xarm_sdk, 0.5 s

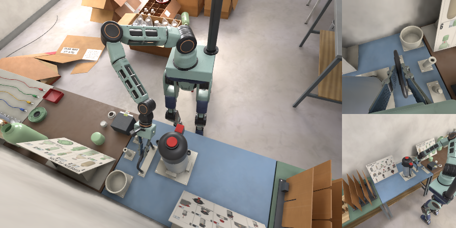R 567 -128 145, 54 -9 -83, -16 -99 0, 16. Base. Camera 809 174 1071, -47 -20 -86, -24 97 -9
arm.set_servo_cartesian([566.8, -128.5, 144.8, 179.9, -33.5, -9.1])
arm.set_gripper_position(97)
base.move(0.0, 0.0, 0.0)

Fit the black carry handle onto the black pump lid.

arm.set_servo_cartesian([568.2, -125.0, 195.6, 180.0, -33.6, -7.1])
arm.set_gripper_position(2)
base.move(0.0, 0.1, 0.0)
